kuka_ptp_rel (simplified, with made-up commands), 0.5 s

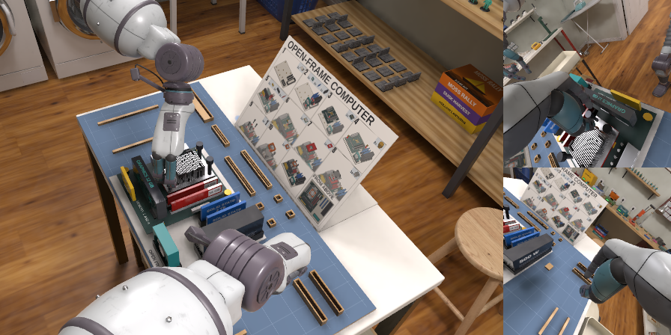R joints 138 69 -128 100 -93 36 -166, 751 -429 182, 0 1 -100, 95 32 0, 8, tips 21 38 153, 23 79 155, 8 55 93. L joints 112 28 -103 88 123 -57 -68, 674 -47 109, 0 1 -100, 41 91 1, 24, tips 21 -36 153, 34 -80 155, 9 -81 154. Torso joints 469. Camera 501 -738 926, 33 58 -75, 91 -41 8

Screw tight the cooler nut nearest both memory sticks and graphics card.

R: PTP_REL {A1 -0.14, A2 -0.11, A3 -0.03, A4 -0.17, A5 0.13, A6 -0.11, A7 -0.11}
L: PTP_REL {A1 10.21, A2 2.43, A3 -14.39, A4 12.21, A5 -20.14, A6 25.69, A7 49.20}
L: GRIP(23.9)
